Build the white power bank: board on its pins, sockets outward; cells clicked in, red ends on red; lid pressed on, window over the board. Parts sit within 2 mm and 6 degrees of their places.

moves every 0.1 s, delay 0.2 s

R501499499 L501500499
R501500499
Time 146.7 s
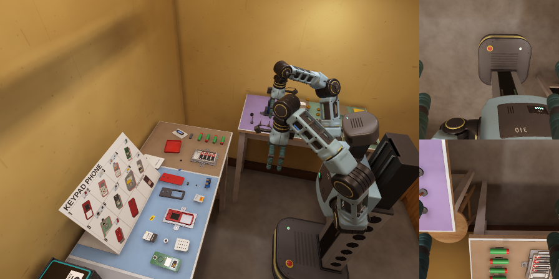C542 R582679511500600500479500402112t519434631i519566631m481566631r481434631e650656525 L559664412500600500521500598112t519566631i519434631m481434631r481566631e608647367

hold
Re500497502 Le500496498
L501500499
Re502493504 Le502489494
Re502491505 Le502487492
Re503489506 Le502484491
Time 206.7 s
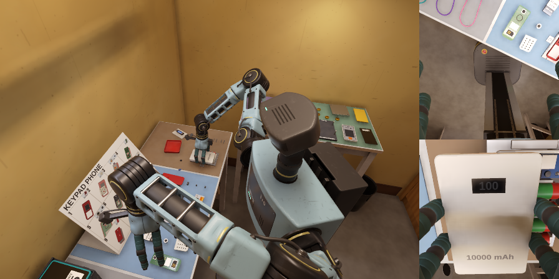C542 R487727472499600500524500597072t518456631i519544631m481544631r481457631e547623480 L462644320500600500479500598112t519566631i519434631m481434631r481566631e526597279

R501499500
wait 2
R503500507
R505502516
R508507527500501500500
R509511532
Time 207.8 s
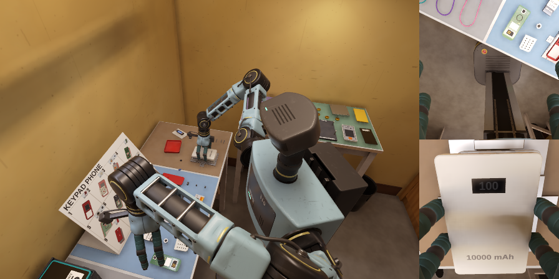C542 R490731483499600499525501597072t518456631i519544631m481544631r481457631e547625480 L462644321500600500479500598112t519566631i519434631m481434631r481566631e526597279

R501510499501500500500
R501511499
R501513500
R501516500
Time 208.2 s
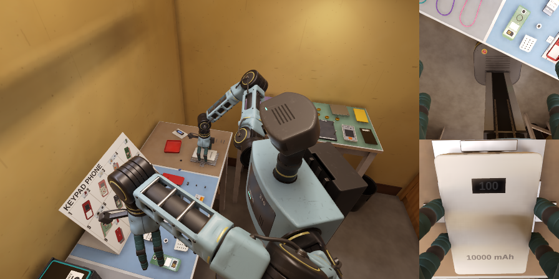C542 R490734483499600500525500597072t518456631i519544631m481544631r481457631e545626481 L462644320500600500479500598112t519566631i519434631m481434631r481566631e526597279

R501516500
R501514500
R501507501
R501500501
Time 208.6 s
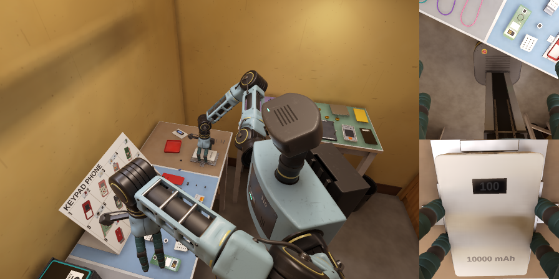C542 R490735483499600501525499597072t518457631i519545631m481545631r481458631e544626482 L462644319500600500479499598112t519566631i519434631m481434631r481566631e526597279

R501499501
hold
hold
hold
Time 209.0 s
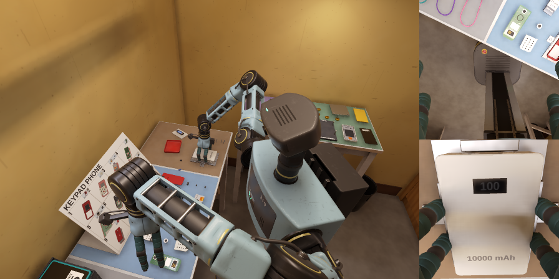C542 R490735483500600501525500597072t518457631i519545631m481545631r481458631e544626481 L462644320500600500479500598112t519566631i519434631m481434631r481566631e526597279

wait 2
R501499500t500511500i500481499m500481499r500518499
Rt500501500i500501500m500501500r500501500
Rt500498500i500502500m500502500r500498500
R501498499t500496500i500504500m500504500r500496500
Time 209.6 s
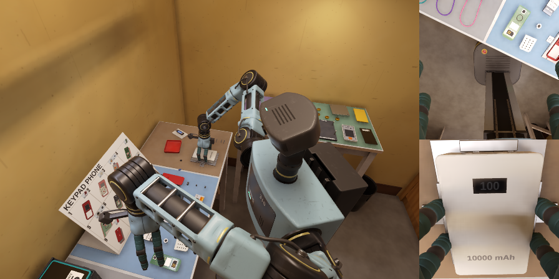C542 R490734483500600501525500597072t518457631i519545631m481545631r481457631e544626481 L462644320500600500479500598112t519566631i519434631m481434631r481566631e526597279

Rt500489500i500510500m500510500r500490500
R501497499t500476499i500521500m500520500r500476499
R501493499t500481500i500517500m500517500r500480500
R501486499t500489500r500487500
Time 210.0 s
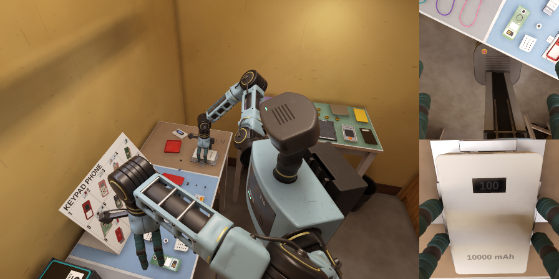C542 R490734483500600500525500597087t518449631i519552631m481552631r481450631e545625481 L462644321500600500479500598112t519566631i519434631m481434631r481566631e526597279

R501474499e515493494
R502463499
R502456499t500501500
R502456499
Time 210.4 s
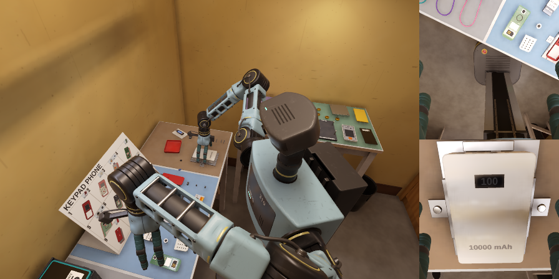C542 R490727483499600501525500597112t518433631i519566631m481567631r481434631e549623479 L461644321500600500479500598112t519566631i519434631m481434631r481566631e526597279

R501464499
R501474499
R501485500m500499500
R501493500
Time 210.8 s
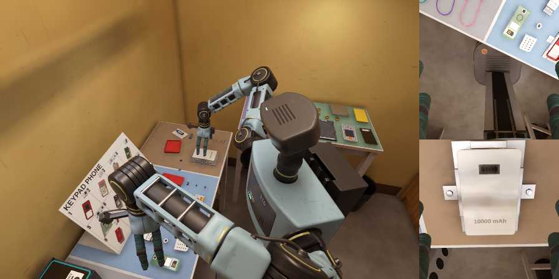C542 R490715483499600501525500597112t518434631i519566631m481567631r481434631e555619475 L462644320500600500479500598112t519566631i519434631m481434631r481566631e526597279

hold
hold
hold
hold
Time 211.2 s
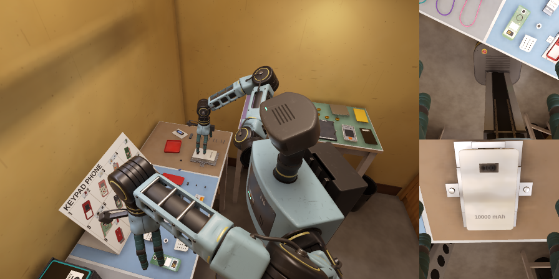C542 R490713483500600500525500597112t518434631i519566631m481566631r481434631e555619475 L461644321500600500479500598112t519566631i519434631m481434631r481566631e526597279

hold
hold
hold
hold
